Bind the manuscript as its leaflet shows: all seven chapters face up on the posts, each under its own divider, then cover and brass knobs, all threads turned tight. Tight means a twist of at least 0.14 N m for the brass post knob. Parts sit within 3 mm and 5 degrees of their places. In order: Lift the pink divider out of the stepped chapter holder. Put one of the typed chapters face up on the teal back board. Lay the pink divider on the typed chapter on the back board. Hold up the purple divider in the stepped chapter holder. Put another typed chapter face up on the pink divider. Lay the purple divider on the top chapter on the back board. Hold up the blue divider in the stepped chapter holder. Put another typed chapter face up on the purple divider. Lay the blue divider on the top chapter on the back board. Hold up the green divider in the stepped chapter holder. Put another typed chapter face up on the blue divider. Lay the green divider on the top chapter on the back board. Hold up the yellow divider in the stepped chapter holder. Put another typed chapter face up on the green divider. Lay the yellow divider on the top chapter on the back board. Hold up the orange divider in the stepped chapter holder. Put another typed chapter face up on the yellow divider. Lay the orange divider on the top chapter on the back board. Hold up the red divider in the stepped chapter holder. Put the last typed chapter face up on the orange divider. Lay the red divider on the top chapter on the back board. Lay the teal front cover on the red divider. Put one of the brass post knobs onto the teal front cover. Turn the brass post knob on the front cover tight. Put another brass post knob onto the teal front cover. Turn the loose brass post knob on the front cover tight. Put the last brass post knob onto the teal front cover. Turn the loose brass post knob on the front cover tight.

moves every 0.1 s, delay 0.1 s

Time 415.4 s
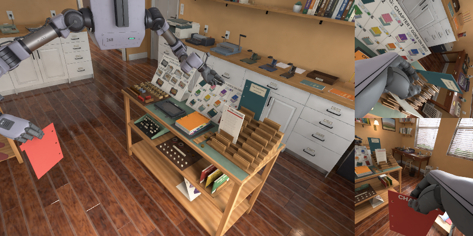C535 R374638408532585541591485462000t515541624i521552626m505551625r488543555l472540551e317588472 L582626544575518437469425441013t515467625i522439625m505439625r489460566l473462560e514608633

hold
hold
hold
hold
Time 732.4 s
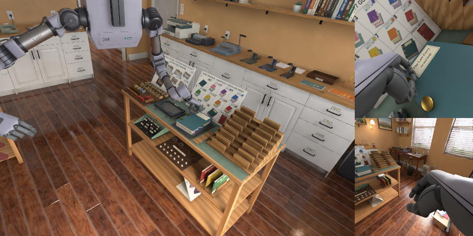C535 R365638410533585541590485458014t515532625i522562625m505561626r489540566l473537560e310588476 L549703566500600500407500463000t513458606i521451607m505454560r488456554l472459549e476630617

Lm500501504r500501503l500502503
Lm500502506r500502504l501502505
Lt501499500i500501500m500501505r500502504
Lt501498500m500501504r500501503l500501503
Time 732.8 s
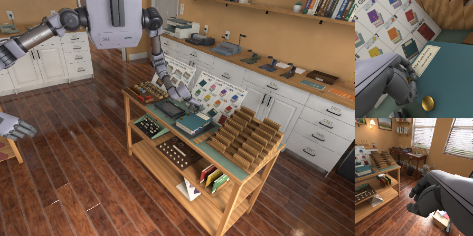C535 R365638410533585541590485458014t515532625i522562625m505561626r489540566l473537560e310588476 L549703566500600500407500463000t514461607i521448609m505456565r488458557l472460552e476630617

Li500502499
Lt500501501i500499500m500500502r500500502
Lt500509503i501490502m500500504r500501504l500501503
Lt500516501i501482501m500500506r500501505l500501504
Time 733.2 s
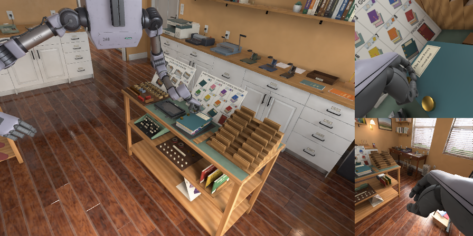C535 R365638410533585541590485458014t515532625i522562625m505561626r489540566l473537560e310588476 L549703566500600500407500463000t514461607i521448609m505456568r488459560l473461554e476630617

Lt501516500i502483500m500500505r500501505l500501504
Li501490500m500500503
hold
Ll500500501
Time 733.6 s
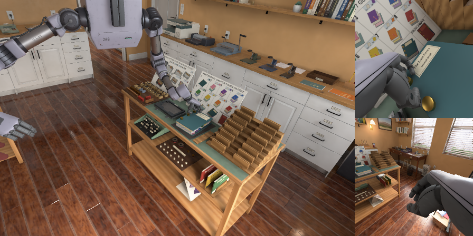C535 R365638410533585541590485458014t515532625i522562625m505561626r489540566l473537560e310588476 L549703566500600500407500463020t515478608i523429610m505456574r489460566l473462559e476630617

hold
L501496500t500499501i500501500
L501489502
L501483503500497500500
L500480504500493500500
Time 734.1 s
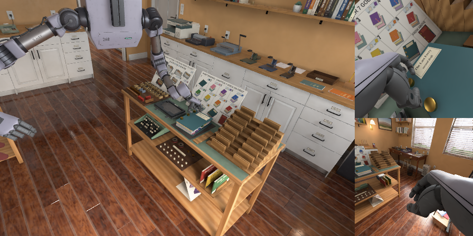C535 R365638410533585541590485458014t515532625i522562625m505561626r489540566l473537560e310588476 L549700566500600500407500462019t515477609i523430610m505456574r489460566l473462560e477630619

L499483505500484500500
L498488507500473500500
L498492509500466500500
L497494509501464501500
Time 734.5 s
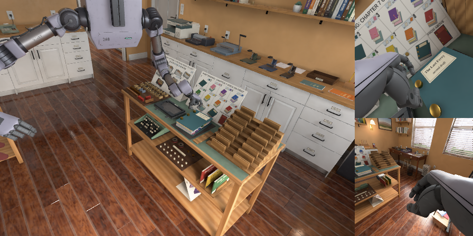C535 R365638410533585541590485458014t515532625i522562625m505561626r489540566l473537560e310588476 L549694569500600499422500438019t515477609i523430610m505456574r489460566l473462560e479630618

L498495509501469501500
L499496505501478500500
L499498503501487500500
L499500501
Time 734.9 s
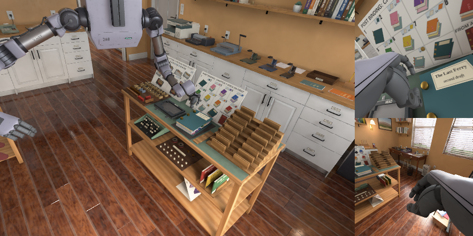C535 R365638410533585541590485458014t515532625i522562625m505561626r489540566l473537560e310588476 L548692572500600500451500413019t515477609i523430610m505456574r489460566l473462560e484631613

hold
hold
L501501500t500501500i500501500
L502507498t500500499i500502499
L504515497t501497499i500504499m500500499r500500499l500500499
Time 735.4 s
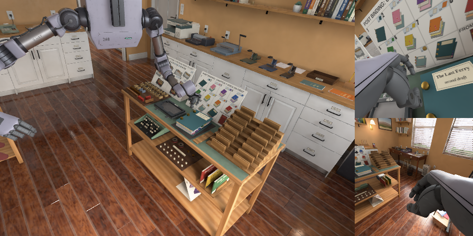C535 R365638410533585541590485458014t515532625i522562625m505561626r489540566l473537560e310588476 L548692572500600500453500412019t515477609i523430610m505456574r489460566l473462560e484632612

L504521497t500499500i500501500m500500501r500501500l500500499
L505522497t500499500r500500501l500500501
L503519499m500500501r500500501l500500501
L501516499499501500500i500499500
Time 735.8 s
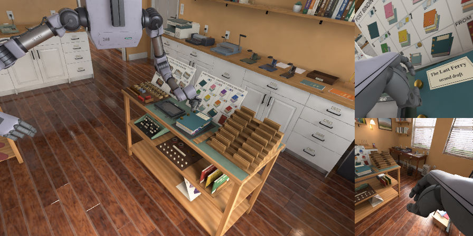C535 R365638410533585541590485458014t515532625i522562625m505561626r489540566l473537560e310588476 L550699571500600501453500412017t516476608i523432609m505456575r489460566l473462559e484633607

L499509500
L499503500500500500500t500499500i500502500
Lt500495500i500505500
hold
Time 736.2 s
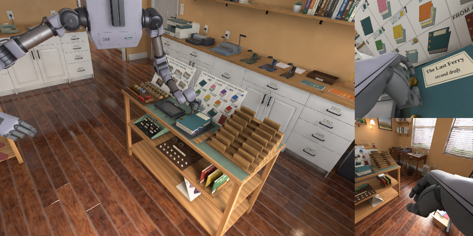C535 R365638410533585541590485458014t515532625i522562625m505561626r489540566l473537560e310588476 L550703571500600500452500412016t516475608i523432609m505456575r489460567l473462560e483634606

Li500505500
Lt500503500i500505500
Li500505500
Li500505500
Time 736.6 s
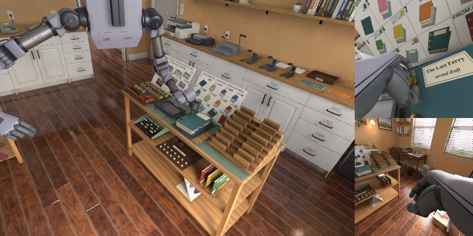C535 R365638410533585541590485458014t515532625i522562625m505561626r489540566l473537560e310588476 L550703571500600500453500412010t516472608i522437609m505456575r489460567l473462560e483634606

Li500505500
Lt500493498i499506496m500500498r500500498l500500499
L500501499t501484495i499513492m500500497r500500497l500500497
Lt503478491i499518487m500500497r500500497
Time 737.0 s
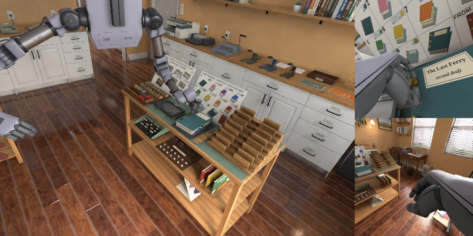C535 R365638410533585541590485458014t515532625i522562625m505561626r489540566l473537560e310588476 L550703571500600500453500412010t516474608i522442610m505456574r489460566l473462560e483634606

Lt503480492m500500497r500500497l500500497
Lt503478491i498521486m500500497r500500497l500500498
Lm500500497r500500497l500500498
Lm500500497r500500497l500500498
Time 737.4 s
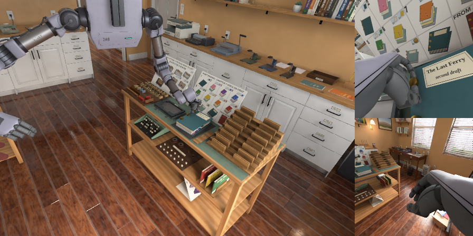C535 R365638410533585541590485458014t515532625i522562625m505561626r489540566l473537560e310588476 L550703571500600500453500412008t515472608i522441609m505456570r489460562l473462556e483634606

L500501500500502500500
L501501500500510500500m500500497r500499497l500499498
L501501499499518501500
L501501499499524501500m500500497r500499498l500499498
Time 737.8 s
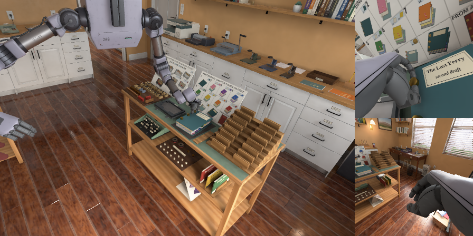C535 R365638410533585541590485458014t515532625i522562625m505561626r489540566l473537560e310588476 L550703571500600501448501414008t516472608i522442610m505456567r489460559l473462554e483634607

L502500499499524500500
L500500499500499500500m500499498r500499499l500499498
hold
hold
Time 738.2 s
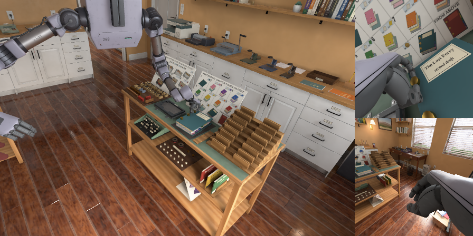C535 R365638410533585541590485458014t515532625i522562625m505561626r489540566l473537560e310588476 L550703571499600500429500430008t519472608i522442609m505456564r488459557l473461552e480632611

hold
hold
Lt502481491i499518488r500499500l500499500
L500500500499502500500t500491496i499509495
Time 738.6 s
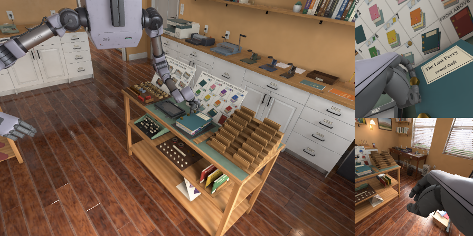C535 R365638410533585541590485458014t515532625i522562625m505561626r489540566l473537560e310588476 L550703571499600501437500423007t516471608i522442610m505455563r488458556l472461551e481633610

L501500498499501500500t500501500i500501500r500501500l500501500
L501500497500500500500i500499500r500501500l500501500
Lt500501500
L501500497500501500500t500495499i500504498m500501511r500502510l501502509
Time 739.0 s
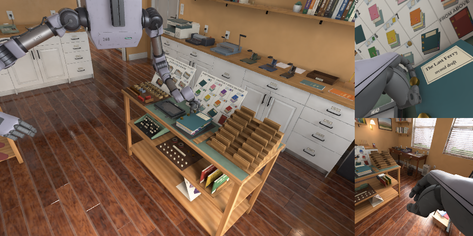C535 R365638410533585541590485458014t515532625i522562625m505561626r489540566l473537560e310588476 L550703571499600500436500423009t516472608i522441610m505455563r488458556l472461551e481633610

Lt501486496i499512494m500501509r500501508l500501507
L501500498500500500500t502478491i499519488m500500503r500500503l500500503
Lt502477489i498521486m500500497r500500497l500500498
Lt503478489r500500497l500500498
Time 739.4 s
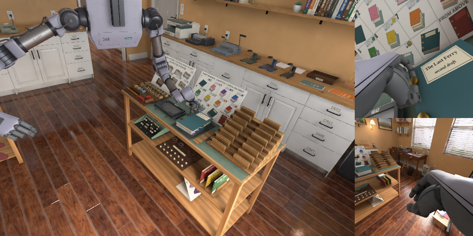C535 R365638410533585541590485458014t515532625i522562625m505561626r489540566l473537560e310588476 L550703571499600500436500423007t516470608i522441610m505456571r489459563l473462557e481633610

Lm500500497r500500497l500500498
Lm500500497r500499497l500500498
hold
L501500498500504500500m500500497r500499498l500499498
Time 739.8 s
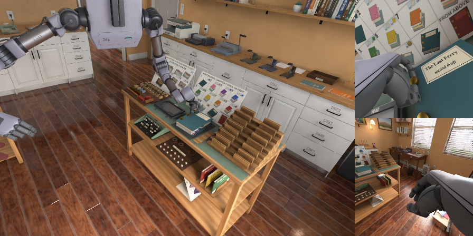C535 R365638410533585541590485458014t515532625i522562625m505561626r489540566l473537560e310588476 L550703571500600500436500423006t515470608i522441610m505456567r488459559l473462554e481633609

L501500498500508500500
L502500498500510500500
L500500499500499500500m500499499r500499499l500499499
hold
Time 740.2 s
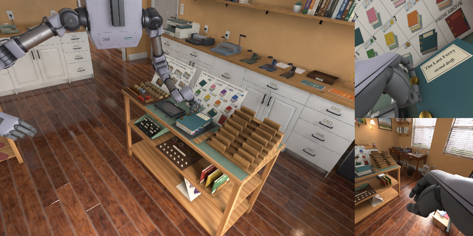C535 R365638410533585541590485458014t515532625i522562625m505561626r489540566l473537560e310588476 L550703571500600501431500428006t517470608i522441610m505456564r488458557l473461552e480633611

hold
hold
hold
Lt502482491i498519488l500499499
Lt501492497i499509496
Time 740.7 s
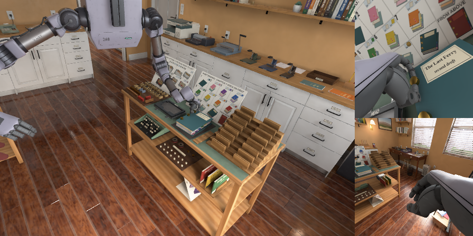C535 R365638410533585541590485458014t515532625i522562625m505561626r489540566l473537560e310588476 L550703571500600501434500425007t516470608i522441610m505455563r488457556l472460551e480633610

Lt500501500i500501500l500501500
Li500499500l500501501
Lt500501500
Li500499500
Lt500502500i500498500
Lt500506501i501493500m500501502r500501502l500500501
Lt500510501i501489500m500501506r500501505l500501504
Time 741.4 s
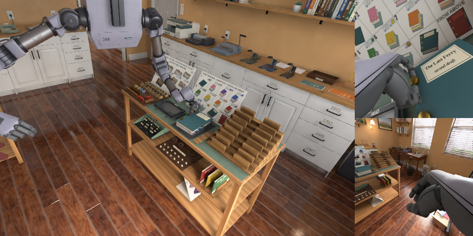C535 R365638410533585541590485458014t515532625i522562625m505561626r489540566l473537560e310588476 L550703571500600501434500425011t516472608i522438610m505455563r488457556l472460552e480633610

L501500500t499510501i501488500m500502507r500502506l500501505
Lt500507500m500500506r500502506l500501505
Lt500502500m500500506r500501505l500501504
Lt500497500i500502500
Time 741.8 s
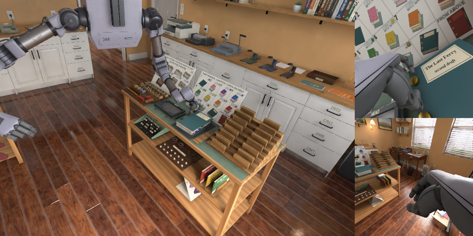C535 R365638410533585541590485458014t515532625i522562625m505561626r489540566l473537560e310588476 L550703571499600500434500425025t516482608i523427609m505457571r489460564l473462558e481633610

Lt500489498i499510497m500499500r500499500l500500499
Lt501482495i498517493m500500497r500500497l500500497
Lt502480493i499518491r500500497
Lt500506501i501493503m500500502r500501502l500500502
